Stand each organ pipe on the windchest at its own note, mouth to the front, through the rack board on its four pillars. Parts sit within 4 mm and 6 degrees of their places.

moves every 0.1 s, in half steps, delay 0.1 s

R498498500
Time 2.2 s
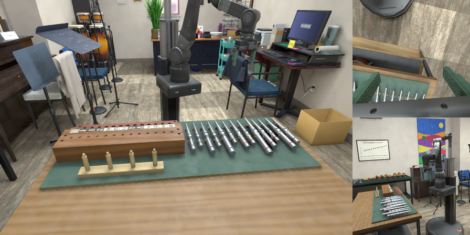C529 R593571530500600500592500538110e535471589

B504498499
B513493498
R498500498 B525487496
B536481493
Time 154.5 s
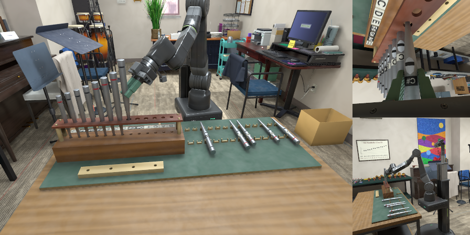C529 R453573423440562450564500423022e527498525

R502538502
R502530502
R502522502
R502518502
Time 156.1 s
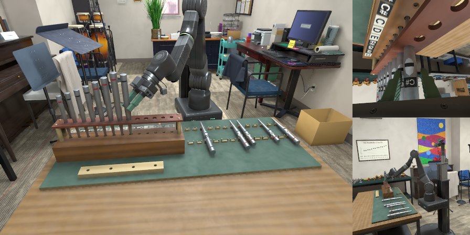C529 R453586423440562450564500423032e523500520

R543488535
R553490538502498498500
R558494527509492491500
R558502515514486484518
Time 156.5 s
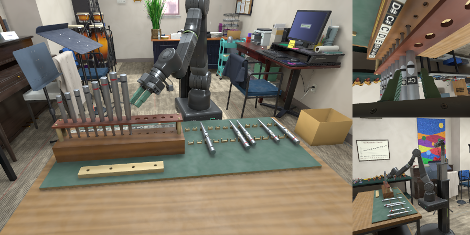C529 R461584429440562449564500423032e528497527

R561510506520482479500
R565512506522480479500
R569512505524478479500
R569510505526478479500
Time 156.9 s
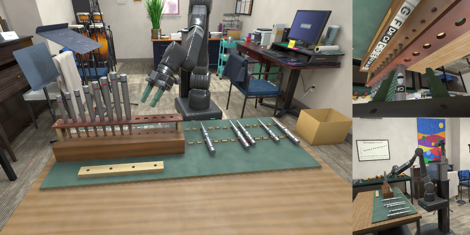C529 R474585431455575452573500432050e532495532

R569510505528478478500
R569510507528476480500
R567510508528476482500
R567510508528478482500
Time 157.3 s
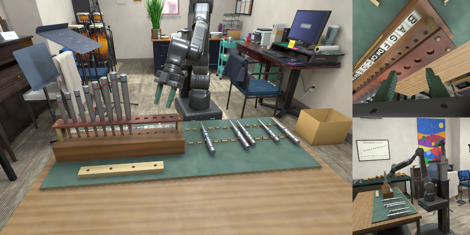C529 R488588432474589461584500445050e534495532

R566510510530480484500
R564508510531480486500
R564508510531478486500
R562508510531478488500
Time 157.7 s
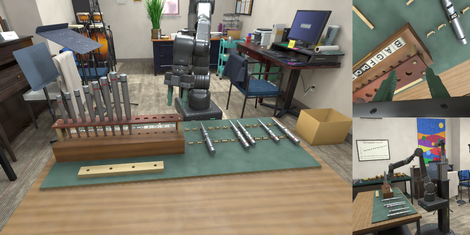C529 R502590434490597478591501459050e535496528

R560510511531478490500
R558514511531480490500
R554520509531480492500
R551524508532478494500
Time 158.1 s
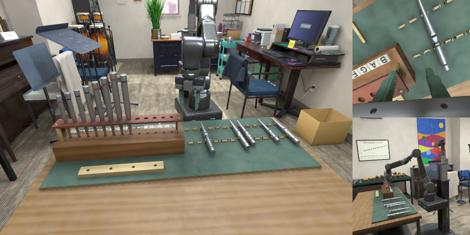C529 R516592436500600500597500475050e537499520

R547532506532478494500
R543536507534478496484
R539540505534478498500
R537542503532480498500
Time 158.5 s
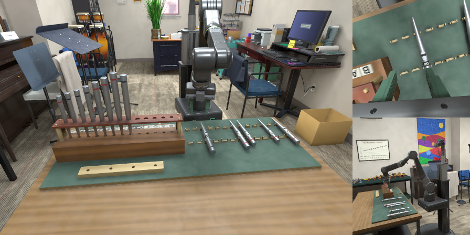C529 R526599437501597524600501491050e540504507

R535540504528482499500
R531536504526482501500
R523526503520486501500
R514518502512492501500
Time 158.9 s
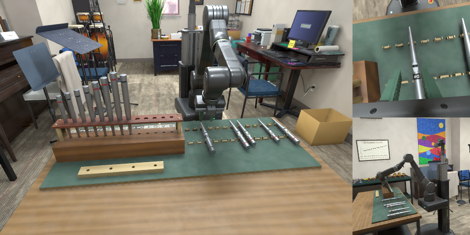C529 R533607438497590544600501506034e544512494

R508506503506496499500
hold
R500500502
hold
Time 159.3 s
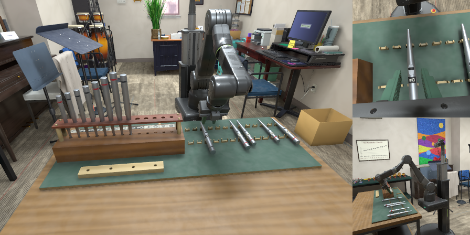C529 R535610438495587550599500510034e546515490

hold
hold
R498498502
hold
hold
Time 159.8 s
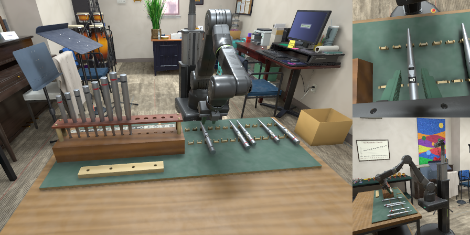C529 R535610438495587550600500510034e546515490

hold
R500514502
R500530502
R498550502
R498562502
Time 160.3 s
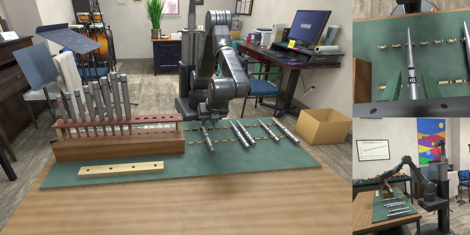C529 R535613438495587550600500510034e546516489

R500560502498498500500
R500550502
R500540502
R500532502
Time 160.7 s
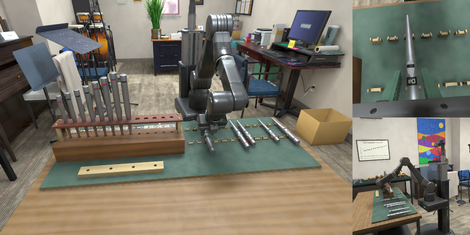C529 R535625438494587549599500511034e547520484

R500516500
R500504502
hold
R500498502500500500477
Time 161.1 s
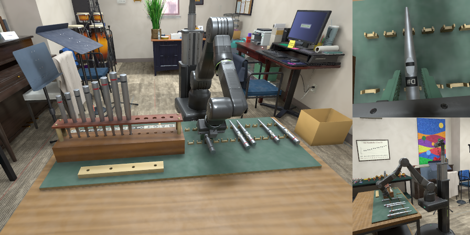C529 R535630438494587549599500511034e547522482

hold
hold
hold
hold
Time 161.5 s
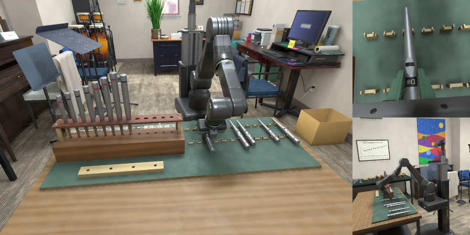C529 R535630438494587549599500511021e547522482

hold
R500496502
R500482502
R498464500498502500500
R496448499492504499500
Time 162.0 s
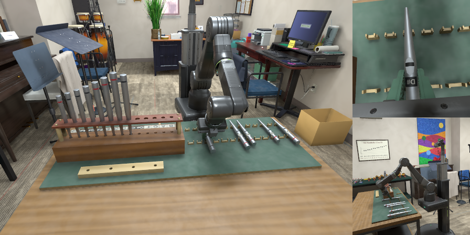C529 R535627438494587549599500511020e547521482

R494438497486508498500
R489432495478514499500
R485430492472518499500
R483428490468520500500
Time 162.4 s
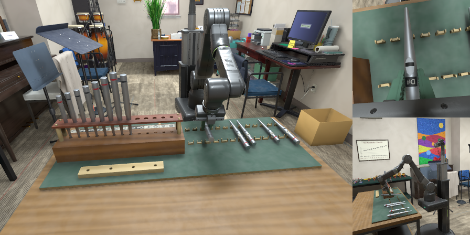C529 R533614436499592538600500503020e544514491

R481428490468520500500
R481428490468520502500
R481426490466520504500
R481426490467520506500
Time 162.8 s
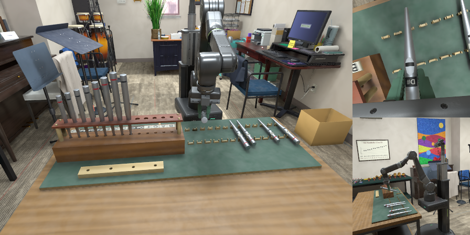C529 R529599434502599515599500488020e541504507

R479426491468520506500
R479426491469520508500
R479426491467522508500
R477424491467520510500
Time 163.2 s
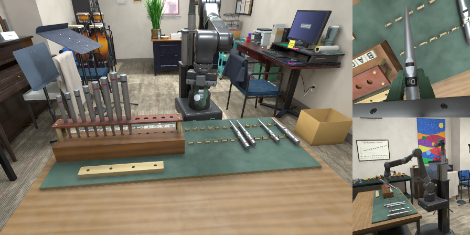C529 R524584431497600491596500473020e540498522

R475426491469520512500
R469434492469520512500
R461444493469520514500
R451456492472520516500
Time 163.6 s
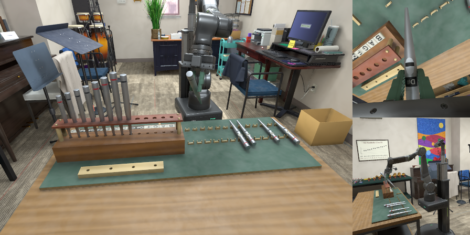C529 R518569429486594470591500458020e539495535

R442466491472520516500
R433480492470520518500
R423488494470522518500
R419492494472522520500
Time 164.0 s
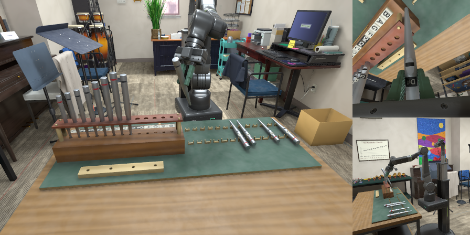C529 R505563427470583454584500445020e539493542

R417494494474520521500
R419496494475520523500
R417496494475520523500
R419496496477520523500
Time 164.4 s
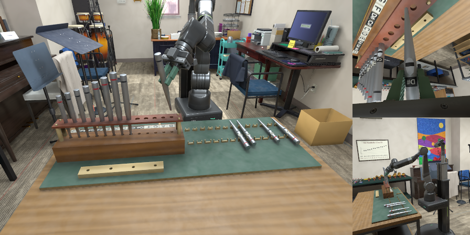C529 R487562426451568446574500433020e538493542

R419496496477520523500
R423500495482516518500
R427508497489510511500
R441508497495504507500
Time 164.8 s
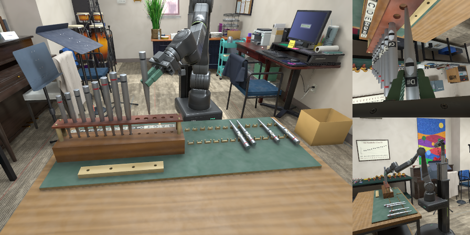C529 R470562424435552444565500424020e534494537

R458506499
R478502501
hold
hold
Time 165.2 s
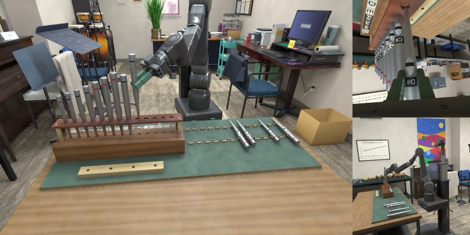C529 R462563424434550444565500424020e531495533

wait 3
R502498500
hold
R502498502
hold
hold
R496510500498502500500
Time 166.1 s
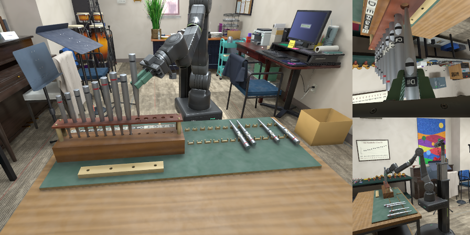C529 R462563424434550444565500424020e531495533

R492522501
R494536501
R500546502
R502550502
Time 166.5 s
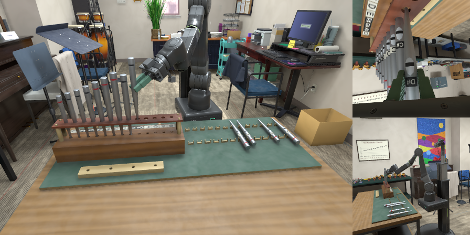C529 R461568424433550444564500423020e530496531

R500548502
R500542502
R502538502
R502530502
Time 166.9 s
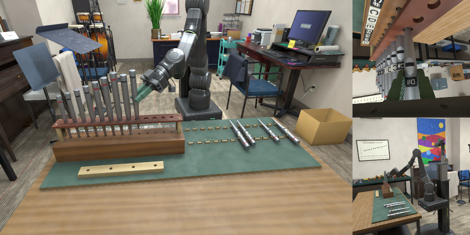C529 R461578424433549444564500423020e527497526

R502522502
R502518502
R502514502
R500508502
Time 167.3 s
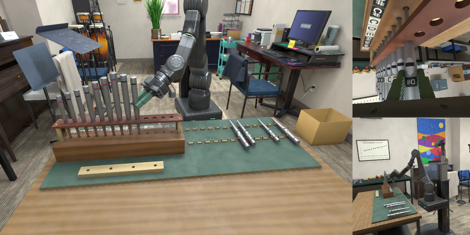C529 R461584424433550444564500423020e525498523

R500502502
hold
hold
R502498502500500500500
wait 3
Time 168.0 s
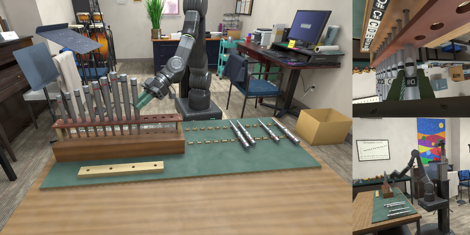C529 R461585424433549444564499423020e524499523

R500498500500500500510
hold
hold
R502500502
R507498507
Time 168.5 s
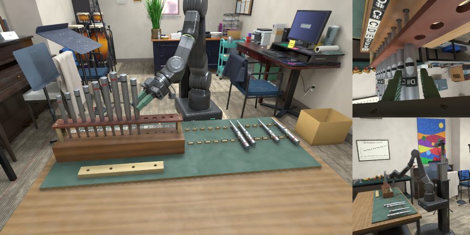C529 R461585424433549444564499423030e524499523

R516496516502500500500
R531492526
R547490535
R557492535503496496500
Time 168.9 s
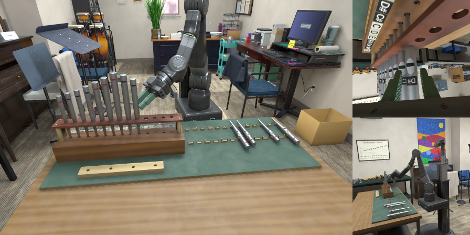C529 R464584426433550445564500423030e526498525

R562500527511490489500
R566508514516486484519
R571512507520484481500
R575512507522480479500
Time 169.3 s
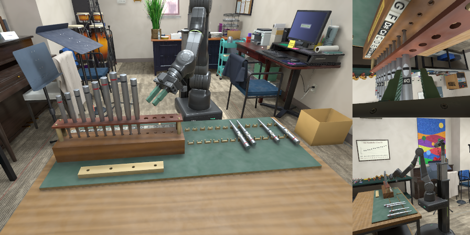C529 R477584432441558444569500427030e532495533

R578512508523480477500
R580514508526480479500
R582516508528480478500
R580516510530480480500
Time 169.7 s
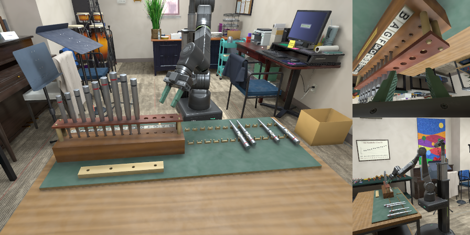C529 R493587433458575448578500438049e537494538

R580514510530478480500
R580514510530478480500
R578516510530480482500
R576518511530480484500
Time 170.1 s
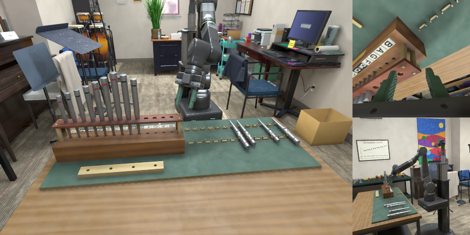C529 R511590435477589460587500451049e539494538

R574520509531480486500
R574522509531480488500
R572524509531480488500
R572526509533480488479
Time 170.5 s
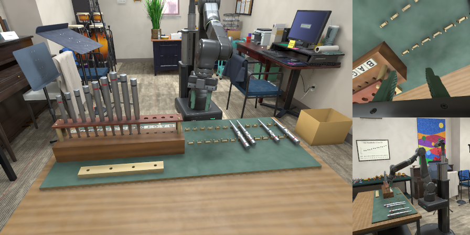C529 R527594437491597478594500465049e541495532

R569526507533480490500
R569526507533480492500
R570524509533482494500
R570524509532482494500
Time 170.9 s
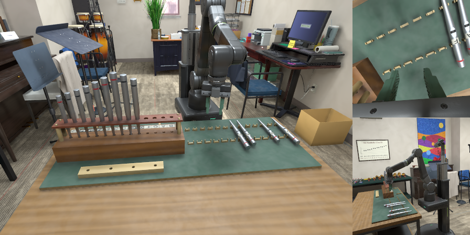C529 R542600438500600501598500480031e545499520

R570524509532480494500
R568522510534480496500
R567522508534480498500
R565520508532480498500
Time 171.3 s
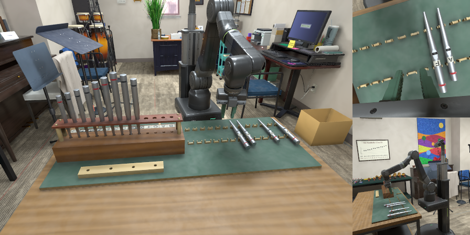C529 R557605440502597525600500494028e552505507

R560518509528482501500
R549514508524486501500
R535510506518490500500
R521506503510494499500
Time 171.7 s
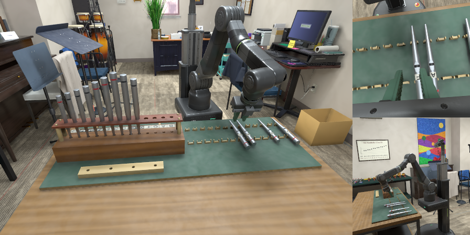C529 R570609441496589545600500507028e560513496

R508502503504498500500
hold
hold
hold
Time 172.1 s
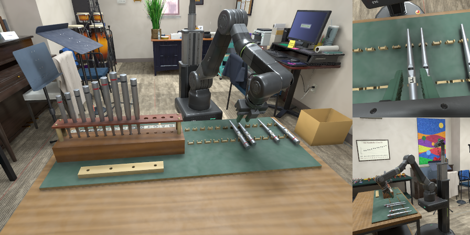C529 R573610442495587550600500510028e562515494

hold
R496500500
hold
hold
hold
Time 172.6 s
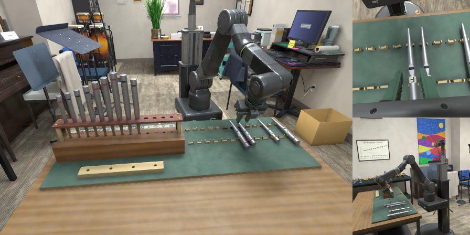C529 R573610442495587549600500510028e562515494

R500512502
R500530502500498498500
R500550502
R498560502500500496500
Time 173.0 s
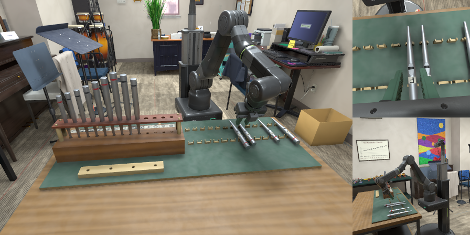C529 R573615442496587550599499511028e563516492

R498560502
R498550502
R500540502500500500500
R500530502
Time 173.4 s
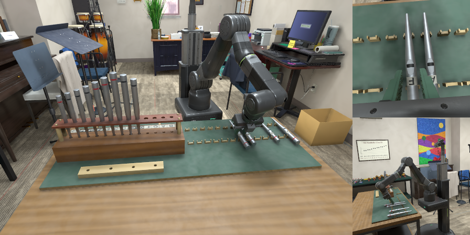C529 R573627442497587550599497510028e564520488

R500516502
hold
hold
R498498500500500500481
hold
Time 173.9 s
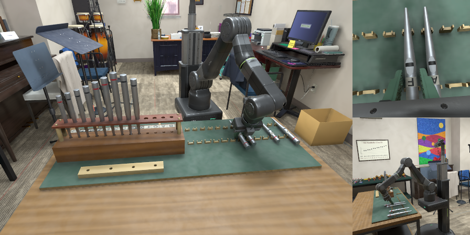C529 R573630442497587550599497510028e565522486

hold
R500500502
hold
hold
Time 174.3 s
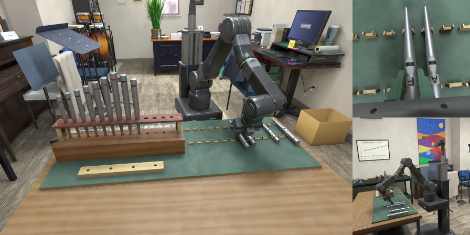C529 R573630442497587550599498510019e565522486

R500496502
R498482502
R496464502498500500500
R486450498492500499500
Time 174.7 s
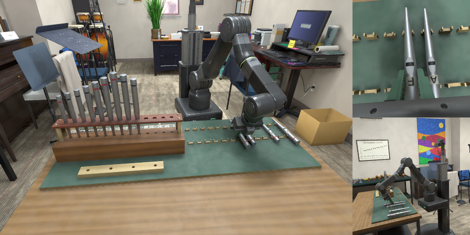C529 R573627442497587550599498510019e564522486

R471440496484500498500
R453434492475500497500
R440432489467502496500
R432432488461502497500
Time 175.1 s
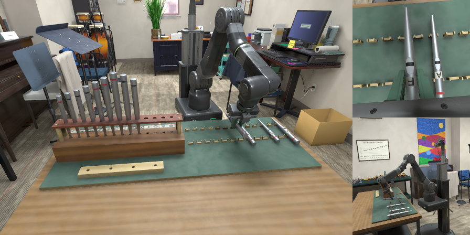C529 R565615440499593537599497511019e559513495

R430430487459502497500
R430426487462502499500
R430426487462502499500
R430426487462502499500
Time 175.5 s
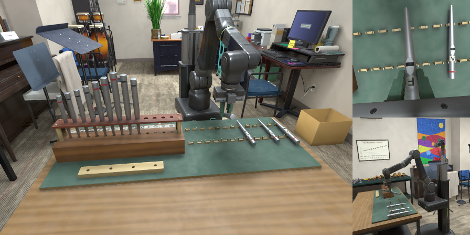C529 R550600437501600509600498509019e549502513

R430426487459502497500
R428424487459502497500
R428424487462502499500
R430424487462502499500
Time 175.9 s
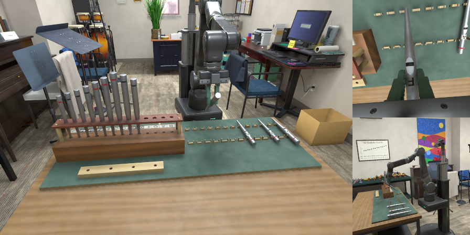C529 R535584434504598480600498509019e542496530

R430424487460502499500
R428428487460504499500
R424436485462504499500
R418452486462502499500
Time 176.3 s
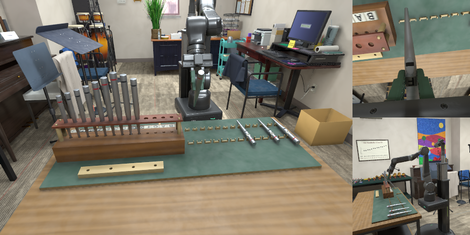C529 R520569431504588453600499507019e538493544

R412464487460502499500
R406476488460504499500
R402486488462504499500
R400494488462504499500
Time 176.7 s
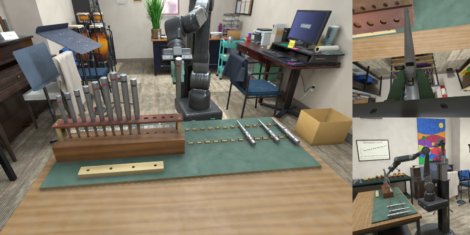C529 R500562427505570429600499506019e537493549

R402494488464504500500
R410498491472502501500
R420504492482500500500
R439508494490500499500
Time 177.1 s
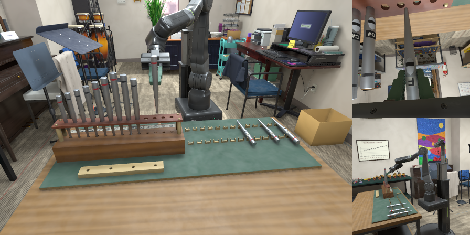C529 R480562425503552415600500504019e533493544

R457508497
R480504500
hold
hold
